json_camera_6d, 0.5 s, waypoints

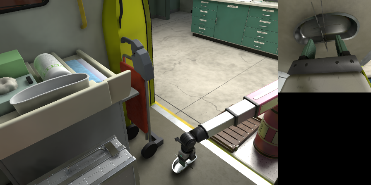R 288 416 1205, 8 82 57, 80 -40 45, 59. Camera 1118, -8 -82 -57
{"arm": {"position": [0.288, 0.416, 1.205], "rotation": [-0.599, -0.418, 0.683, 0.796, -0.399, 0.455], "gripper": 0.059}}

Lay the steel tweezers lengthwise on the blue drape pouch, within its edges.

{"arm": {"position": [0.289, 0.430, 1.215], "rotation": [-0.599, -0.418, 0.683, 0.796, -0.398, 0.455], "gripper": 0.059}}
